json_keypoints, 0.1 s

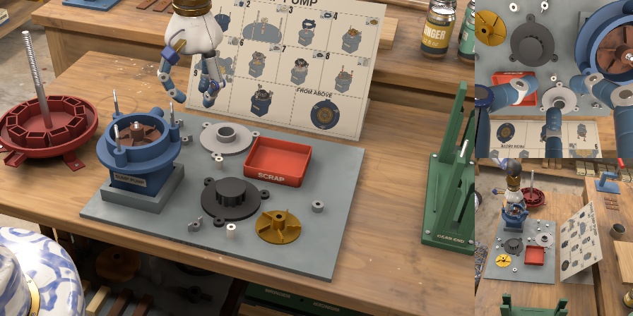R 488 -145 1044, 1 -1 -100, 51 86 -1, 37, tips 0 -27 146, 23 14 146, -23 13 147. Base. Camera -247 -452 1530, 75 24 -62, 31 -95 1
{"arm": {"points": [487.4, -143.3, 1163.9, 473.6, -169.3, 1044.1, 502.8, -119.9, 1043.7], "thumb": [0.0, -26.9, 146.3], "index": [23.3, 13.6, 146.4], "middle": [-22.7, 13.0, 146.5]}, "base": [0.0, 0.0, 0.000]}

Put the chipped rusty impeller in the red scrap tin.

{"arm": {"points": [481.2, -90.4, 1163.7, 466.7, -115.3, 1043.8, 496.1, -66.4, 1043.6], "thumb": [0.0, -26.3, 147.0], "index": [22.5, 13.0, 146.5], "middle": [-22.5, 12.7, 146.6]}}
